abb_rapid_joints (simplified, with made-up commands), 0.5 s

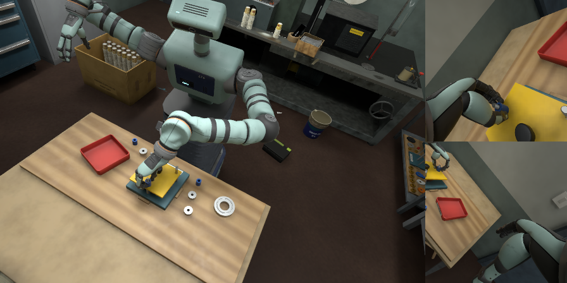R joints 130 107 -64 119 -115 115 -173, 438 -316 264, 0 0 -100, 100 0 0, 81, tips 13 -10 103, 18 89 104, 3 90 105. L joints 107 52 -66 83 99 -82 59, 674 84 97, 0 1 -100, -93 38 0, 14, tips 13 -26 105, 20 -52 106, 6 -53 105. Torso joints 114. Base. Camera 1004 312 740, -66 -13 -74, -36 92 16
T_ROB_R: MoveAbsJ [130.3,106.5,-64.2,119.0,-115.0,114.9,-173.0], v10, fine, tool0;
T_ROB_R: g_MoveTo 80.6;
T_ROB_R: Set_thumb [12.6,-10.3,103.3];
T_ROB_R: Set_index [17.8,89.0,104.3];
T_ROB_R: Set_middle [3.4,89.6,105.3];
T_ROB_L: MoveAbsJ [107.1,51.6,-66.1,82.8,99.2,-82.4,59.2], v10, fine, tool0;
T_ROB_L: g_MoveTo 14.1;
T_ROB_L: Set_thumb [12.9,-25.8,104.6];
T_ROB_L: Set_index [19.9,-52.2,105.5];
T_ROB_L: Set_middle [5.6,-52.9,105.2];
Set_torso [113.8];
Set_base [0.0,0.0,0.0];

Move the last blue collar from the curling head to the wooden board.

T_ROB_R: MoveAbsJ [130.3,106.6,-64.2,119.0,-114.9,114.9,-173.0], v10, fine, tool0;
T_ROB_L: MoveAbsJ [112.5,50.9,-64.8,78.4,105.3,-87.9,58.2], v150, fine, tool0;
T_ROB_L: g_MoveTo 0.0;
T_ROB_L: Set_thumb [13.9,-35.7,101.6];
T_ROB_L: Set_index [18.8,-47.3,103.4];
T_ROB_L: Set_middle [5.6,-48.1,103.2];
Set_base [0.0,-0.1,0.0];
